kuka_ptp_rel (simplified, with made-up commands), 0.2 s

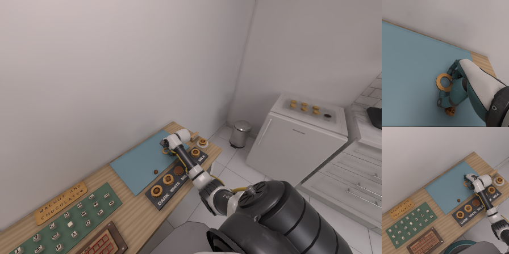R joints 21 13 85 23 -67 8, 564 -277 7, 2 25 -97, 100 -8 0, 31, tips 16 15 108, 15 79 109, 6 43 74, -10 41 66, -21 39 59. Torso joints 399. Base. Camera 61 -58 661, 58 -49 -65, -64 -77 1

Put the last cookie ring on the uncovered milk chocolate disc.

PTP_REL {A1 -0.05, A2 0.00, A3 0.59, A4 -0.08, A5 -0.49, A6 0.24}
GRIP(27.4)
SET_thumb({thumb_x -0.3, thumb_y 1.9, thumb_z -0.6})
SET_index({index_x -0.5, index_y -1.4, index_z -1.5})
SET_middle({middle_x 0.0, middle_y -0.1, middle_z -2.6})
SET_ring({ring_x 0.0, ring_y 0.0, ring_z -2.7})
SET_little({little_x 0.5, little_y 0.0, little_z -2.3})
